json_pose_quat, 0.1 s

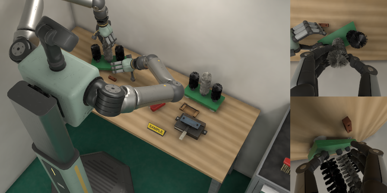R 515 89 68, -1 79 -62, -88 29 38, 63, tips 0 -41 145, 23 39 147, 0 40 147, -23 40 146. L 535 178 197, 1 0 -100, 7 100 0, 45, tips 0 30 145, 23 -24 145, 0 -33 147, -23 -25 146. Base. Camera -534 -845 1696, 47 34 -81, 55 -83 -3
{"right": {"position": [0.515, 0.089, 0.068], "rotation": [0.220, -0.461, 0.772, 0.379], "gripper": 0.063, "thumb": [0.000, -0.041, 0.145], "index": [0.023, 0.039, 0.147], "middle": [0.000, 0.040, 0.147], "ring": [-0.023, 0.040, 0.146]}, "left": {"position": [0.535, 0.178, 0.197], "rotation": [0.005, 0.035, 0.999, 0.000], "gripper": 0.045, "thumb": [0.000, 0.030, 0.145], "index": [0.023, -0.024, 0.145], "middle": [0.000, -0.033, 0.147], "ring": [-0.023, -0.025, 0.146]}, "base": [0.000, 0.000, 0.000]}

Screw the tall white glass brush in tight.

{"right": {"position": [0.513, 0.088, 0.061], "rotation": [0.211, -0.457, 0.775, 0.382], "gripper": 0.071, "thumb": [0.000, -0.049, 0.145], "index": [0.023, 0.039, 0.146], "middle": [0.000, 0.040, 0.146]}, "left": {"position": [0.536, 0.177, 0.197], "rotation": [0.004, 0.259, 0.966, 0.003], "gripper": 0.030, "thumb": [0.000, 0.015, 0.141], "index": [0.023, -0.021, 0.145], "middle": [0.000, -0.019, 0.144], "ring": [-0.023, -0.020, 0.145]}}
